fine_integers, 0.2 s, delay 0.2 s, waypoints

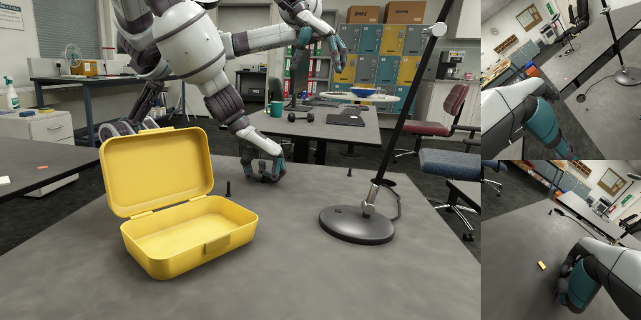R 623 -348 -1, 0 0 -100, 98 19 0, 0, tips 24 42 133, 27 71 135, 8 54 83. L 686 -102 321, 0 0 -100, -100 0 0, 119, tips 22 14 152, 30 -130 154, 6 -130 154. Camera 903 -1134 321, -39 87 -29, 91 42 3
62350,-34845,-117,-20017,-24201,60,0,2408,4220,13282,2710,7101,13477,846,5389,8332,68638,-10247,32056,22210,-22216,-7,11900,2152,1354,15194,2991,-12968,15357,582,-13017,15447

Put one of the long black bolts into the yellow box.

62346,-34842,284,-20192,-24102,46,35,2429,4354,13217,2702,6880,13366,845,5489,8096,68665,-10223,32033,22210,-22213,-12,11900,2152,1354,15194,2992,-12968,15357,582,-13017,15447
